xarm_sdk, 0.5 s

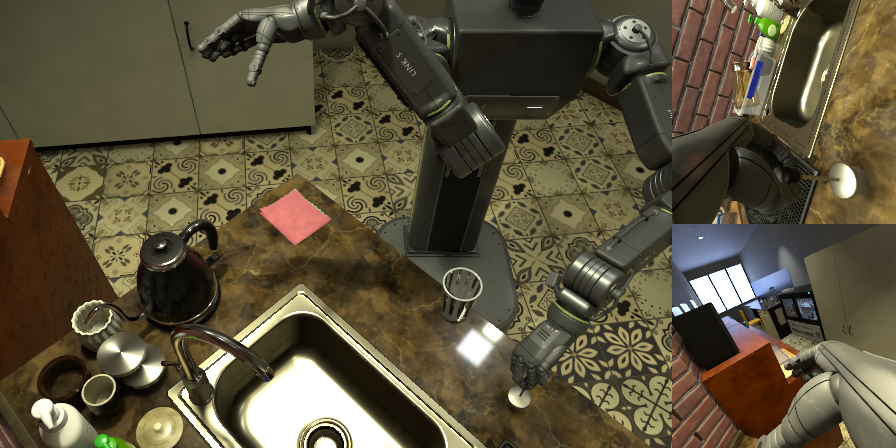R 383 -503 1340, 64 -60 -48, -68 -73 0, 81, tips 13 -10 103, 18 89 104, 3 90 105, -11 90 102, -24 88 86. L 660 -26 914, 36 13 -92, -40 92 -3, 9, tips 12 -27 104, 20 -51 105, 5 -47 105, -8 -34 53, -18 -33 48. Camera 1058 -353 1847, -61 0 -79, 0 100 0
right.set_servo_cartesian([383.3, -503.2, 1339.5, 179.9, -61.5, -43.1])
right.set_gripper_position(850)
right.move_thumb(12.5, -10.3, 103.3)
right.move_index(17.8, 89.0, 104.3)
right.move_middle(3.3, 89.6, 105.3)
right.move_ring(-10.6, 89.9, 102.2)
right.move_little(-23.6, 87.8, 85.8)
left.set_servo_cartesian([659.5, -26.0, 913.8, -178.3, 22.5, -155.8])
left.set_gripper_position(99)
left.move_thumb(12.3, -27.3, 104.3)
left.move_index(20.0, -51.3, 105.5)
left.move_middle(5.1, -47.2, 104.5)
left.move_ring(-8.2, -33.7, 53.1)
left.move_little(-17.7, -32.9, 48.1)

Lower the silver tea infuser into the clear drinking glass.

right.set_servo_cartesian([383.3, -503.2, 1339.5, 180.0, -61.5, -43.2])
left.set_servo_cartesian([659.9, -25.4, 927.9, -178.3, 22.5, -155.8])
left.set_gripper_position(0)
left.move_thumb(13.3, -31.0, 103.1)
left.move_index(19.4, -47.8, 104.5)
left.move_middle(5.1, -46.8, 104.5)
left.move_ring(-8.2, -34.8, 51.3)
left.move_little(-17.5, -33.9, 46.7)
